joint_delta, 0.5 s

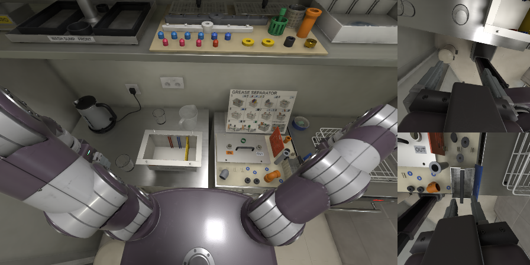R joints 53 45 17 78 1 41 -65, 345 -562 209, 0 1 -100, 21 -98 -1, 34. L joints 54 0 11 130 1 39 -54, 219 398 358, 1 0 -100, 0 -100 0, 94. Torso joints 937. Base. Camera 12 1 901, 55 2 -83, 3 -100 0

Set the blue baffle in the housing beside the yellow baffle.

R537634471372497520594500 L500500500500499500500500 B500500500
